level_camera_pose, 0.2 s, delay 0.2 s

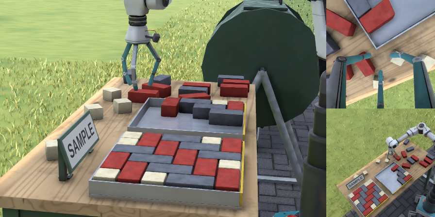R -76 433 1798, 2 100 5, -94 3 -33, 66, tips 0 -39 200, 34 19 199, -34 19 199. Base. Camera 518, 0 28 96, 100 -2 0
R481608699502600505406503467066t500500500i500500500m500500500 B500500500

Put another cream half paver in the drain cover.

R464608718500600502405501469066
